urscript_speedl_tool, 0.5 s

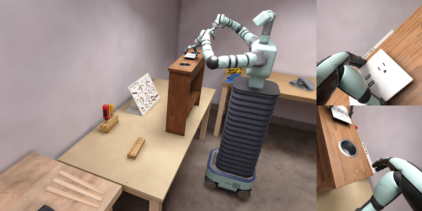R 469 411 2064, 0 100 3, -98 1 -20, 81, tips 13 -21 98, 18 99 98, 3 100 99. L 282 491 1775, 3 100 6, 94 -1 -35, 81, tips 13 13 102, 18 -87 105, 4 -76 106. Base. Camera 1787, 2 47 88, 100 -4 0

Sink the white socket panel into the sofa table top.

speedl(in_tool([0.000, 0.000, 0.000, 0.00, 0.00, 0.00]), a=5) # right
rq_move(0) # right
set_thumb([0.000, 0.000, 0.000]) # right
set_index([0.000, 0.000, 0.000]) # right
set_middle([0.000, 0.000, 0.000]) # right
speedl(in_tool([0.000, 0.001, 0.000, 0.00, 0.00, 0.00]), a=5) # left
rq_move(0) # left
set_thumb([0.003, 0.026, -0.006]) # left
set_index([0.002, -0.030, -0.006]) # left
set_middle([-0.001, -0.025, 0.002]) # left
set_base([0.000, 0.000, 0.000])
